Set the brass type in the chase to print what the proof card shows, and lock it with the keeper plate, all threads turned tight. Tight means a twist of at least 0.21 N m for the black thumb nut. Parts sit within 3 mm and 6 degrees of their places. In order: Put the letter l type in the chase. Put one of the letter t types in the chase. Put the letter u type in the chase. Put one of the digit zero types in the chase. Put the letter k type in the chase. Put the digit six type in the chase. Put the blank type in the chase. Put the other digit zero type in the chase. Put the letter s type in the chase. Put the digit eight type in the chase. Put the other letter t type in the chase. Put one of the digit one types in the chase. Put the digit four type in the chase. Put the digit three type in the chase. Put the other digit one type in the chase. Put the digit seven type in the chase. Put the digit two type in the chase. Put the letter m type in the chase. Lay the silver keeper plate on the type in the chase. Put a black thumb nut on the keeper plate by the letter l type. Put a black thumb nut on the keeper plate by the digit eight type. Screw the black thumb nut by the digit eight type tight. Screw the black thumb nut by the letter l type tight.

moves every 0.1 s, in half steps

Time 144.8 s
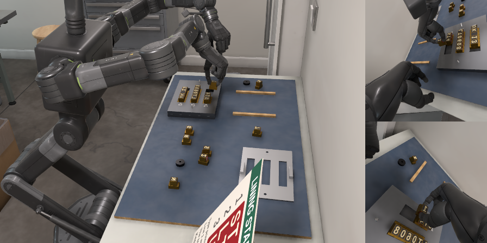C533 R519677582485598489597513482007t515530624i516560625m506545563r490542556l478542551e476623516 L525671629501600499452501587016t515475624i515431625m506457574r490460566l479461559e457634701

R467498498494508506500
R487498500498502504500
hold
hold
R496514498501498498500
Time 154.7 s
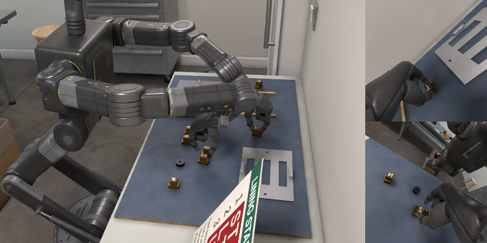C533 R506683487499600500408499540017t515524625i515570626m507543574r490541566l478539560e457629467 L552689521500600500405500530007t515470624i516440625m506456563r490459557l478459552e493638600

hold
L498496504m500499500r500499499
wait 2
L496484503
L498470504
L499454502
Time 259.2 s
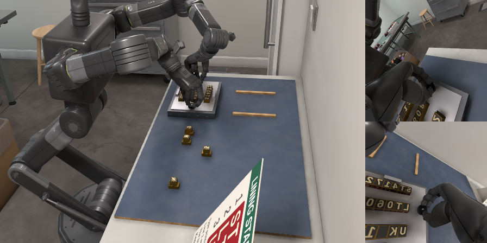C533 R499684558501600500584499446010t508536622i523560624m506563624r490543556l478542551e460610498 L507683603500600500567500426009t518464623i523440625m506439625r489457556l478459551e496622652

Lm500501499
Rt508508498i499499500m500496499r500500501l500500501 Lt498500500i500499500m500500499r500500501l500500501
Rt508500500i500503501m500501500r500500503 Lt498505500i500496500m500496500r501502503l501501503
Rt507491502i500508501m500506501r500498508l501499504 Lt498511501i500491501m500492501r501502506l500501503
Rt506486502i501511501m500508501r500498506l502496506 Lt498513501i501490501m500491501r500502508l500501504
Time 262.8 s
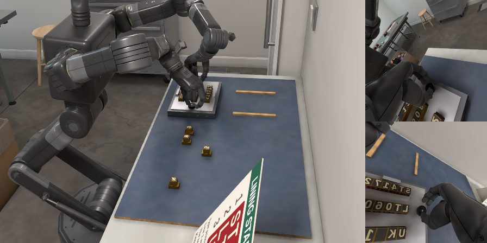C533 R499684557500600500584500446026t512529623i524570625m506570625r490541563l478540556e460609498 L507684604500600500566500425022t517467622i524429625m506430625r490460563l478461558e496622652

R495504504500500500500t506486502r500500502 Lt496518502i500499500r500500502
Rt503493501r500500502 Lt496519502i500501500r500500502l501500501
R497498501500490500500t499501500r500500502l500500502 L499504497500490500500t497516501
R496496500500470500500t498504500 L497498496500470500500t500499500r500499501e500500504
R494496499501444498500 L496498498500444500500t501493500
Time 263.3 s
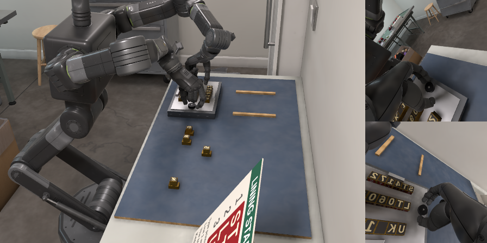C533 R499684557500600500591500459035t515521624i524571625m506571625r490540566l478540559e459610496 L507684603500600500577500436039t514484624i524429625m506429625r490460565l479461560e496622653

R496498500500418500500 L498498499500418500500t502492500e499508536
R497500501500410500500t500505500i500495500m500495500 L499498502500410500500i500505500m500504500
R501498503501424498500t500510500i500490500m500490500e454518443 L498498504499424502500t501492500i500510500m500510500e497500548
R501498503501448498500t500504500i500498500m500499500 L495498504499450502500t500489500i500505500m500507500
Rt501515496i499493498m500494498r500500498l501500499 L497498505500476500500i500505500m500505500
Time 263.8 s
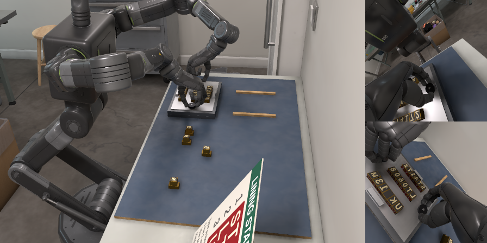C533 R499684558500600500598500521023t515527625i524565625m506566625r490540566l478540559e447614482 L507684604500600500600500493022t514473625i524436626m506437625r490460566l479461560e495623663

R499498502500502500500t502526490i498489496m499490495r500500497l501500497 L498500504500502500500t500497499i500503499
R501498503500524500500t503534485i498484494m499484493 L497500501500524500500t502484495i499509497m500507497r500500498l500500498
R502498501501538498500t503531487i498486495r500500497 L497500501500538500500t504472489i498514495m499512494r500500497
R500502500500544500500t503524490i498491497m500488495r500500497l500500498 L499500502500542500500t504468487i498515495m499513494l501500497e504500472
R501502498500544500500i498491497l500500498 L499500502500544500500t503468486i497517494m499513494r500500497
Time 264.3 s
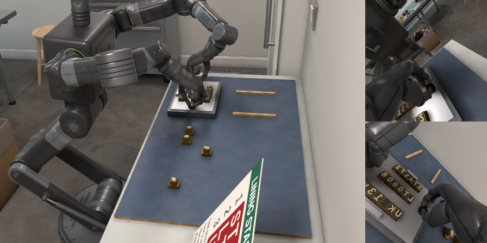C533 R499684558500600500600500495010t512536622i523558623m507563624r490540561l479540555e451613485 L507684603500600500595500468009t516465622i524441624m505441624r490460563l479460557e496623659

R501502498500544500500t506525489i498491497m499487495r500500497l500501498e527486538 L500502504500544500500t502478491i498514495m500511495r500500497l501500498
R499504497499546502500t506523490i499492497m499488495l500501498 L501504503500544500500t502477490l500500498
R500504496499546502500t507520492i499494498m499490496r500501497l500501498 L501504503500544500500t501480492i498510497m500509496r500500497l500500498e499494481
R500504496499538502500t507517494i499496499m499491497l500501498 L503504504500538500500t500484495i498508498m500507497l500500498
R497504496497522501500t508514495i499498499m499492497l500501498 Lt499488496i499506498m500505497r500499497l500499498
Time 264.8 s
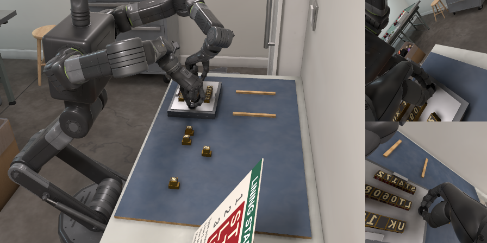C533 R499684558500600501593500463009t509536622i523557623m507563624r490541558l478541552e457610494 L506684603499600500579500439008t519466623i523441624m505443624r490460559l479460554e496622653

Rt508512496i499499500m499493498r499501499 Lt498492497i499505498m501503498l500499498
R499504497t508510497i499500500m499495498r499501499 Lt497496498i500503499m501501499l500499498
L502506505501502498500t496498499m501500499r499499498l500499498
R499504497t507509497r500501499 Lt497496499m501501499
Rt507510497m500496498 Lt497490497i499506498m500504498r500499499
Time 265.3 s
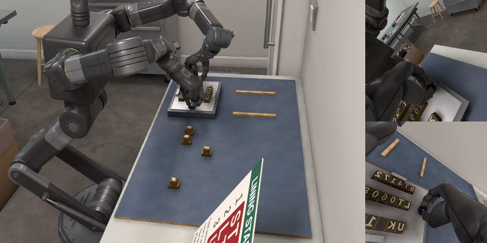C533 R499684558501600500592500461010t510535622i523558623m506562624r490542556l478542551e458610495 L506684603500600500577500437010t519466623i523441624m506442624r490458556l478459551e496622653

Rt506509497i500501500m500497498r500501500 Lt497491498i499504499m500503499r500499500
Rt506501500i500505501m500501500r500500503l500499501 L504504505t497498499i500499500m500497500r500500503l501501503
Rt505492501i501511502m501507501r500499504l501498506 Lt496507501i500491501m501491501r500502508
Rt505488502i501512502m501509501r500498505l501498507 Lt496511501i501489501m501488501r500501506l500502505
R499502502500502500500t505486502i501510501m500508501 Lt497513502i501488501m501489501r500501504l500501503
Rt505486503i500504501m500504501r500500502l500499504 L499504502t497515502m500495500r500500502
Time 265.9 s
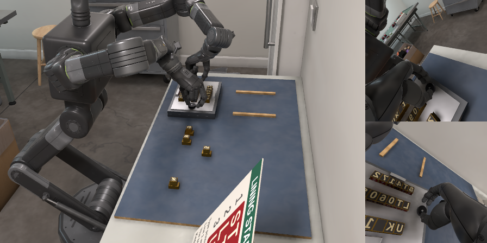C533 R499684557500600500592500460028t513528623i524570625m506570625r490541562l479539558e458610495 L507684604500600500577500437026t516471623i524429625m507429625r490460563l478461556e496622653

R496504503t506486503r500500502l500500502 Lt498516502i500498500m500499500r500500502l500500502
Rt502495501r500500502 Lt499506501r500500502
R496498500500490500500t499502500r500500502 L496496500500490500500t501499500i500501500r500500502
R493496501500470500500t498504499r500500502 L496496498500470500500t501496500l501500502
R494498499500444500500r500500502 L499498497500444500500t501496500e500506521
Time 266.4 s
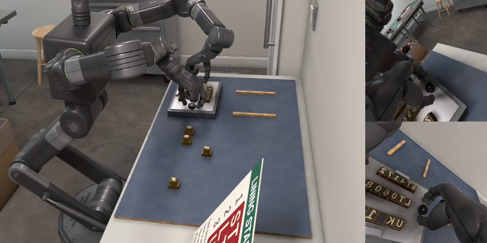C533 R499684558500600500595500469035t516521625i524571626m506571626r490541564l479539560e456611492 L507684604500600500583500444035t515480624i524429625m506429625r490460566l478461558e496623654

R496500498500418500500e446518432 L499500497498418499500
R498498499501410498500t500506500i500494500m500494500 L499498502498410499500t500495500i500505500m500504500
R500496504501424498500t500511500 L495498504499424502500t500490500i500510500m500510500e493502555
R499496506501448498500t500510500i500493500m500494500 L494498506499448502500t501492498i499503499m500503499
R500498504502476501500t500504500i500494500m500494500 L497498505500476500500t502481495i499507498m499507497r500500497l500500498
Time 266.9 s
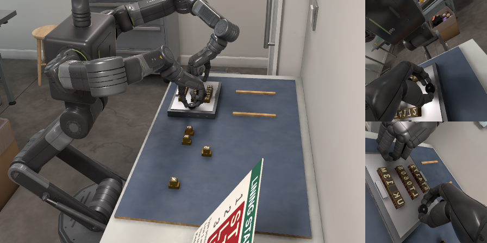C533 R498684558500600500593500536022t515528625i524564626m506565626r490541566l479539560e445615479 L507684604500600500600500509023t513474625i523436625m506436624r490460566l479461559e495623666

R502498501502502501500t500507498i499496499m500496499 L496498503500502500500t505469488i498510496m499510495
R502500501500524500500t501520493i499491497m499491496r500500498l500500498 L496498503500526500500t505466486i498513496m499512495r500500497l501500497
R499498502500538500500t503531488i498488495m499489494r500500497l501500497 L495500502500540500500t505470488r500500497e504498472
R500498500500544500500t503528489i498490496 L496504503500544500500t503478491i499508498m500509497r500500497l501500498
R500500500500544500500t504527490i498488496m500487495r500500497l501501497 L496504503500546500500t503477490r500500497l500500498
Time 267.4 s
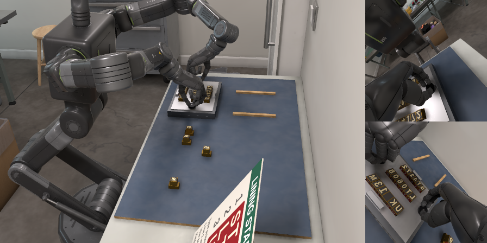C533 R499684558500600501599500511010t514535623i523558624m506562624r490541563l479539557e448614482 L507684603501600500599499484009t517465623i522441623m505440623r490460561l479461556e495623662

R501504498498544499500t503521492r500500497e528490531 L498504504500546500500t502476489i500509497m500508496r500500497l500500498
R501504498498546499500l500500498 L500504504502546501500l500500498
R499504497499546502500t505519493i499494498m499490496r500500497l500500498 L500504504502546501500t499478491i500507498m500506497r500499497l500499498e501496473
R500504496499538502500t506514495i499497499m499492497l500500498 L502506505500538500500t498481492i499505498m501505497l500499498
Rt506510497i499499500m499494498r500501497l500501498 Lt498482493m501504498
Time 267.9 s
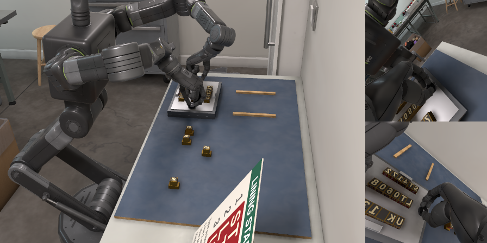C533 R499684558501600501597499477008t509535623i524555624m507562624r490540559l479540553e455611490 L507684603500600499587500451008t521464623i522440623m505442622r490459557l479460552e496622656

Rt506507498i499501500m499495499l500501498 Lt497485494i500504499m501503499r499499499l500499499
R497504496499504502500t506504499i499502500m499497499r500501498l500501498 Lt497486495m500499501l500499499
Rt506503499i500502500r500501499 Lt497487495i501504499m500498501r499499499
L499506506500504500500r500499499
Rt505502500i500502501m500498500 Lt497489496i501503499m500498500r500499500
Rt504497501i500507502m500503501r499500503l501499503 L499504506t496498499i501498501m500493502r500500503l501501502
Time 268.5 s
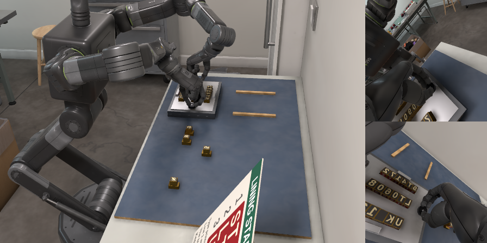C533 R499684558500600500597500476010t511534623i523557624m506561625r490542557l478541551e455611491 L507683603500600499587500451008t519464623i522440623m506443622r490458556l478458551e496623655

R498502499t504490502i501513502m500509501r500499504 Lt496510501i501491502m500487503r500502508l501502506
R498500499t503487502i501515502m500511501r500498508l500499505 L498502504t496514502i501488502m500486503r500501506l501502507
R497496501500502500500t503486501i500512500m500508500r500499506l500499503 L496498503t497516502i501486502m500487503
R495490502t503486501i500505500 L497488501t498514501i501494500r500500502l500500503
R496476503t501493500r500500502l500500502 L497472501t499504500m500498500r500500502l500500502
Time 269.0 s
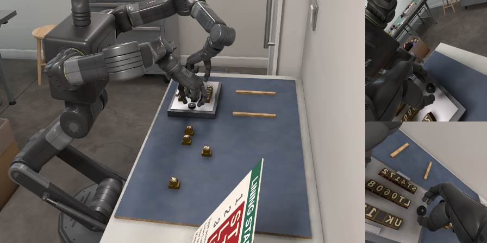C533 R499682558500600500597500475038t516520624i524573625m506572625r490540565l479540557e455611491 L507682604500600499586500450039t515481624i524427625m506426626r490459564l479461559e496622656

R496460503t500499500l500500502e487476502 L497460501i500501500m500501500r500500502
R493454496500494500500t499502500r500500501 L496454507500494500500t500497500r500500502
R488456484500480500500l500500501 L495456518500480500500
R480454471500460500500l500500501 L494454533500460500500e486474547
R472442455500440500500t500501500 L490442547500440500500e477466572
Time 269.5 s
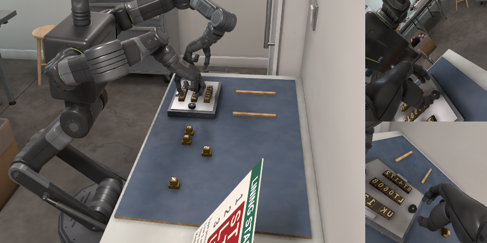C533 R496670553500600500600500495037t515521624i524573625m506572625r490540566l478540559e445607484 L506670609500600499595500469036t515479624i524428625m506428625r490459566l479461560e494617662

R466432450500430500500 L487432557500430500500e468464588
R469444456500440500500 L488444551502440501500
R481454472500458500500 L493456535500460500500
R491480484499478502500 L498482517499480502500
R497494496500492500500 L502494505
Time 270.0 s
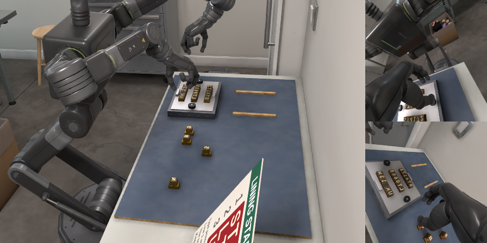C533 R491660545500600500594500534036t515521624i524573625m506572625r490540566l478540559e426613469 L504660618500600499600500507036t515479624i524428625m506428625r490459566l479461560e487611678

R500500500
L497500501500500500500
hold
hold
L499498502
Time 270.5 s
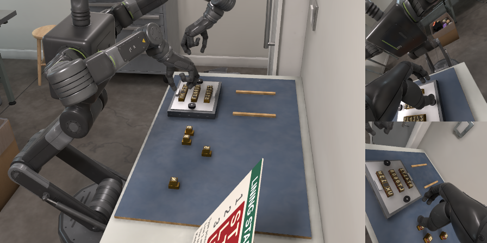C533 R491660545500600500594500534036t515521624i524573625m506572625r490540566l478540559e426613469 L504660618500600499600500507036t515479624i524428625m506428625r490459566l479461560e487612678

R498500504 L501498503
L500500504
hold
hold
hold
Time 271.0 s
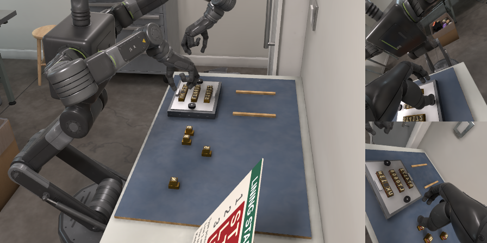C533 R491660545500600500594500534036t515521624i524573625m506572625r490540566l478540559e426613469 L505660618500600499600500507036t515479624i524428625m506428625r490459566l479461560e487612679

hold
hold
hold
hold
hold
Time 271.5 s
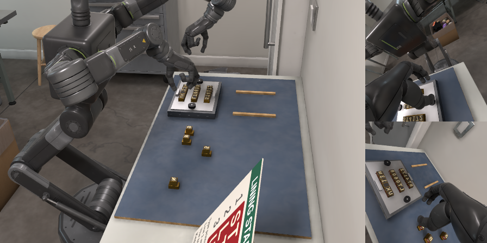C533 R491660545500600500594500534036t515521624i524573625m506572625r490540566l478540559e426613469 L505660618500600499600500507036t515479624i524428625m506428625r490459566l479461560e487612679

done
